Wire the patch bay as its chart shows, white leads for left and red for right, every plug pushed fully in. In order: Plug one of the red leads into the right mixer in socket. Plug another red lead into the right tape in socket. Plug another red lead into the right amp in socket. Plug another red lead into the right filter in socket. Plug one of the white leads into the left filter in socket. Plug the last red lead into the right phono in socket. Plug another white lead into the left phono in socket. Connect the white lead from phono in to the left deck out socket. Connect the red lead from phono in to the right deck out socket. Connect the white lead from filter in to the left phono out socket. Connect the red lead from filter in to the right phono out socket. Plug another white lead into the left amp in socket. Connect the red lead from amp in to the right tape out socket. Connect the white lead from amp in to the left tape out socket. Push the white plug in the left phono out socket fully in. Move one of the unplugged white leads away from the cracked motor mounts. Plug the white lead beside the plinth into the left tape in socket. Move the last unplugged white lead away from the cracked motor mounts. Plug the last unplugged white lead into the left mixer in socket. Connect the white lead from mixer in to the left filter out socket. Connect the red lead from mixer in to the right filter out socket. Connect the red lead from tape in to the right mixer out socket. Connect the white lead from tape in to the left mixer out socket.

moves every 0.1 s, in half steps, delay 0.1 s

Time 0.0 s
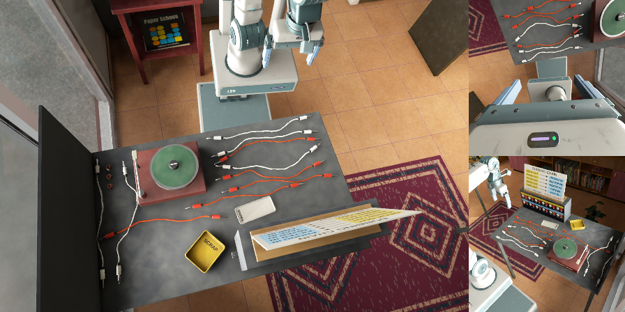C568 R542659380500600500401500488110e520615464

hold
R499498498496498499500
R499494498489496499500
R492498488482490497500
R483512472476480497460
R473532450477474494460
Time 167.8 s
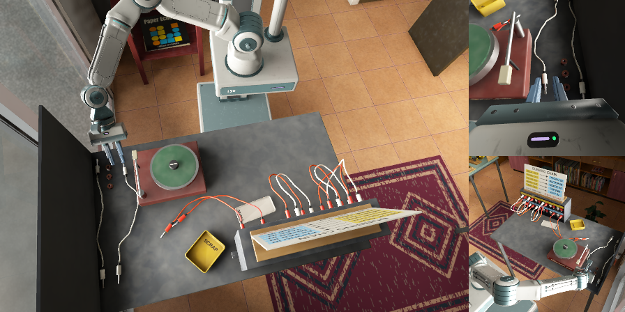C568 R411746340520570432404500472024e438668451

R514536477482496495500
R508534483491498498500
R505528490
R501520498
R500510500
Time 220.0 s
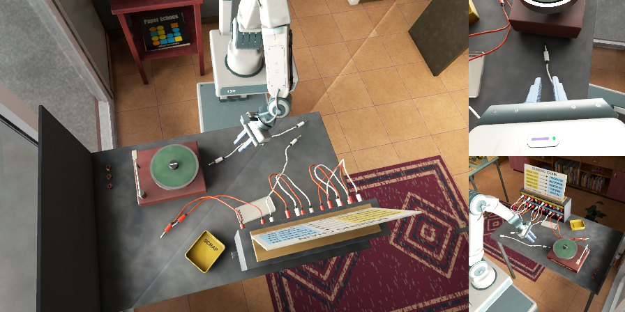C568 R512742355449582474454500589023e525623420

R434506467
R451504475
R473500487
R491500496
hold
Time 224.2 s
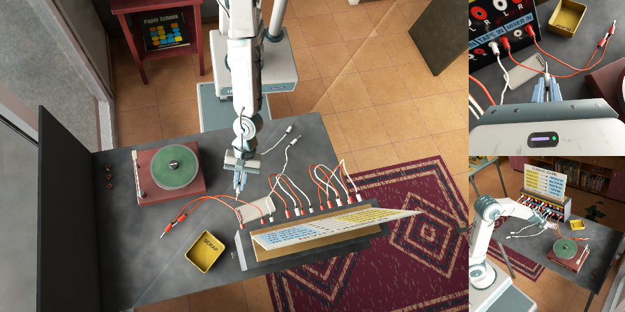C568 R514736314494582443401500511011e510628413

R527500444498462501500
R525504443500464500500
R520508442500468500500
R516512449498478499500
R513512461498488499500
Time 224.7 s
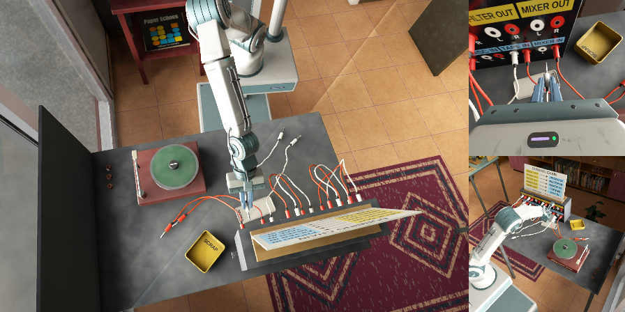C568 R521738298512582444402500479011e489643401

R508506479
hold
hold
R500500500
hold
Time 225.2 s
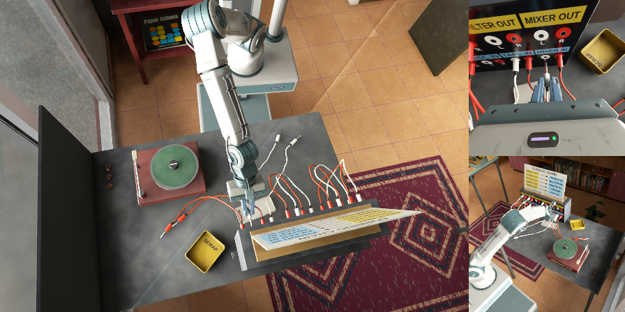C568 R522739295513582444403500477011e488645399

hold
hold
R503504489500498500500
R508506477
R509506472e494524479
R506500477
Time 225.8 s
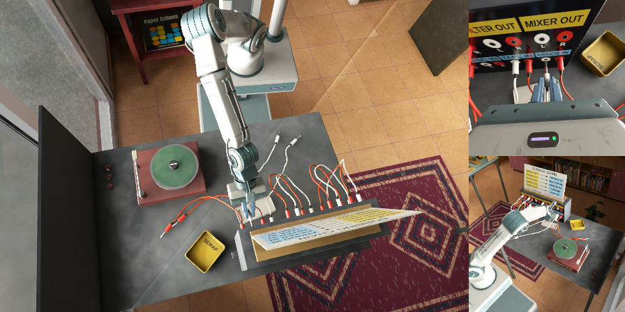C568 R522740293514582444403500476011e487647396

R506502484
hold
hold
hold
R505500490
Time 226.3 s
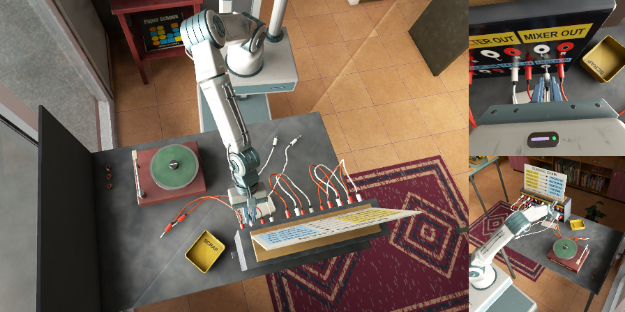C568 R523740290513582444403500477010e487649394

R507500481
R509500472
R511502467
R510502464
R511502466
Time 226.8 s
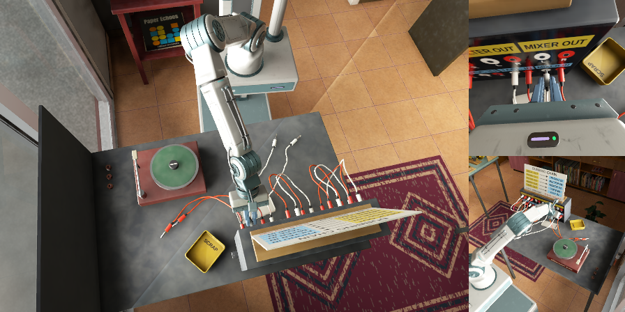C568 R523739287513583445403500477011e487652392

R509502472
hold
hold
R507500488
R502500499494498500510
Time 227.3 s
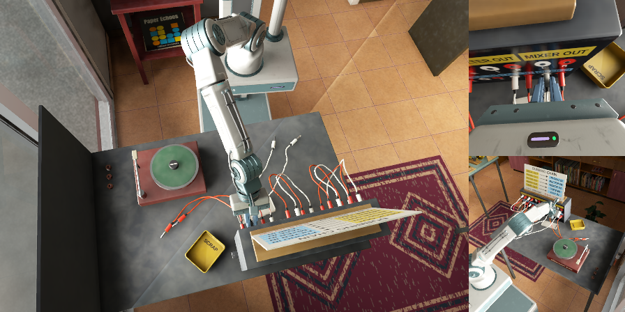C568 R524739285513583446403500477010e487654391

R502498501496498499509
R499500502
R498498501498500499500
R496496501
R495482512500496500500
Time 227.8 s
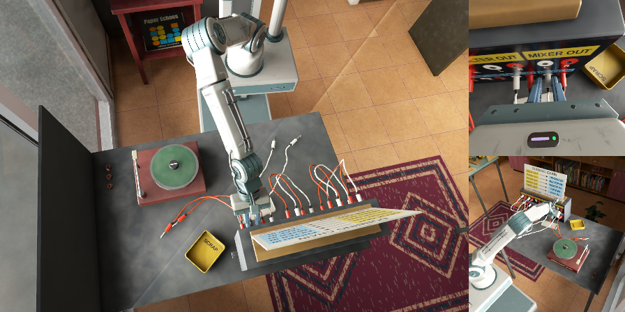C568 R524739285514582444403500476019e488652391

R493470525500488500508
R497470534500478500500
R503480539500468500500
R507490538500462500500
R509494539500462500500
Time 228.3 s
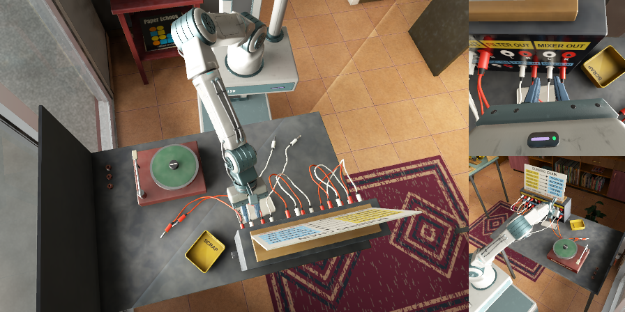C568 R524734292522582447408500462027e479651398

R511498538500462500500e437542514
R511500538500462500500
R509504539499462498500
R512504540499462498500
R510504541500462500500
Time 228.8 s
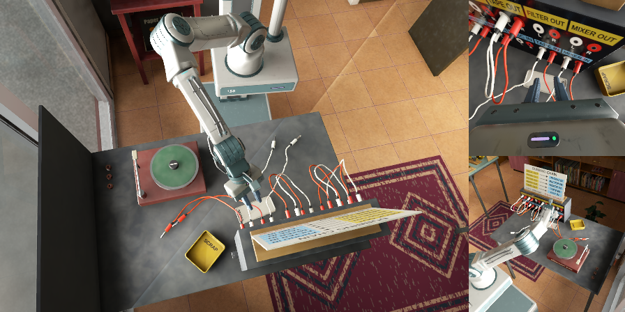C568 R527733302539582458426500432027e463661402

R510504541500464500500
R512504542500464500500
R510504543500462500500
R510506543500462500500
R510506543500462500500
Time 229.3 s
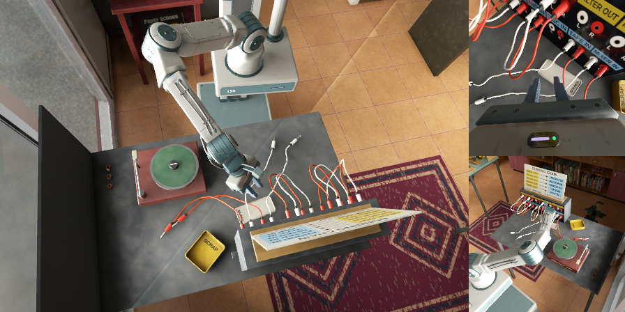C568 R530734314551582473454500411027e455671404

R511504545500462500500e484538496
R513504544500462500500
R511506545500464500500
R513504544500464500500
R511504545500462500500
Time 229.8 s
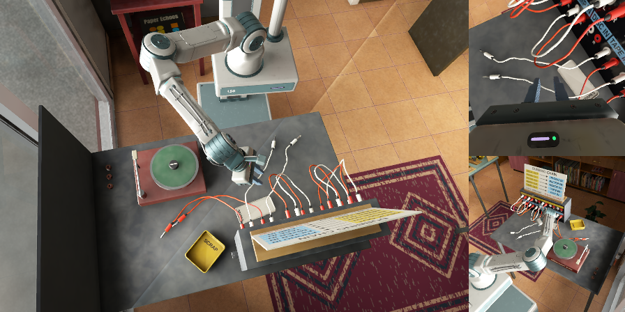C568 R533736325557582492487499401027e451680403

R513504544500462500500
R513504544501462502500
R515504544501462502500e506520484
R514504542502464499500
R512504542502464499500
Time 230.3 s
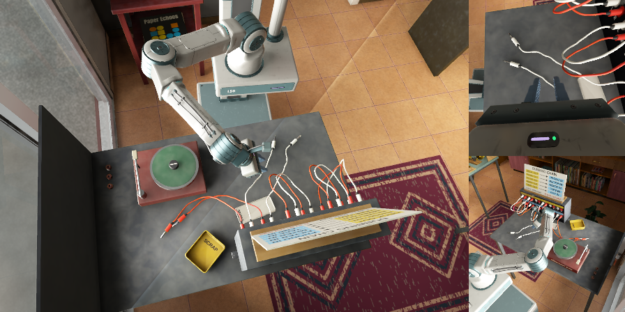C568 R536737337556582512522499402027e451685401

R515504544500462500500
R517504543500462500500
R516506541500462500500
R518506539500462500500
R519504538500462500500
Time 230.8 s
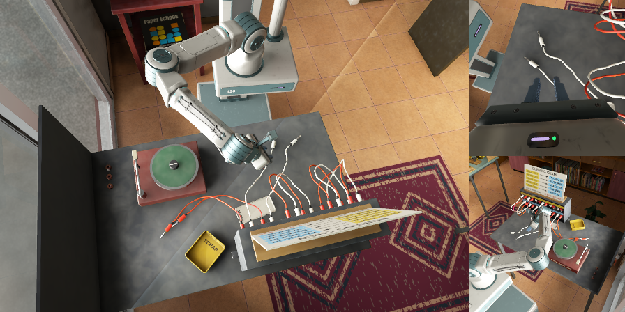C568 R540738349549582531554500416027e453688396

R519504536501464502500e520512475
R518506534501464502500
R518508532500462500500
R515510531500462500500
R514512527500466500500
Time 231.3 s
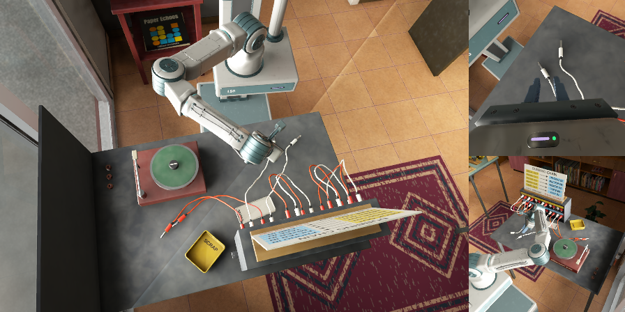C568 R545739358535582545579500439027e459691390

R509516518500474500500
R505516509500480500500
R501510504
hold
hold
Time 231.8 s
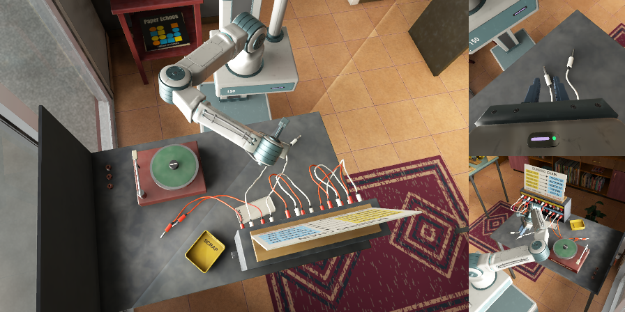C568 R547743362524582552591500458027e464693385

hold
hold
R503516503
R504534507
R504544507500502500500e497526497
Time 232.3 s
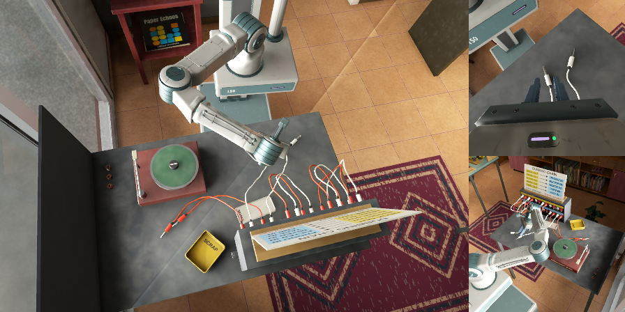C568 R548745363524582552591500458027e464693385

R504544505e497528497
R501536504e496524499
R501524502
R500514500
R500510500
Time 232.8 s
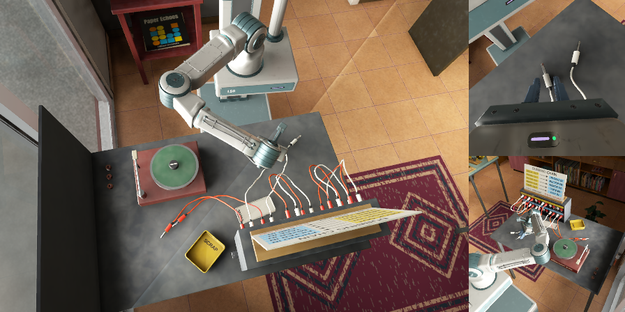C568 R548754364525582552590500457027e463699385

hold
R500502500
R500502500500500500473
hold
hold
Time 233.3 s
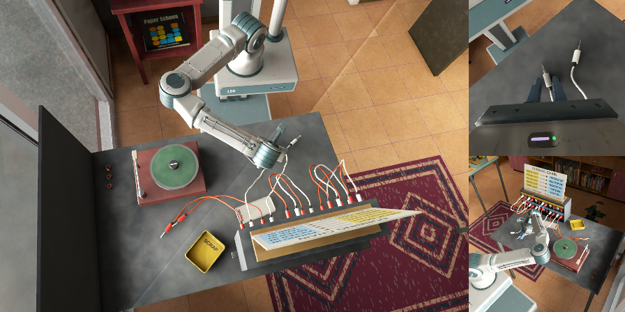C568 R548755364525582552590500457012e463700385

hold
hold
hold
R501484498500506500500
R498466494500514500500
R490456488500524500500
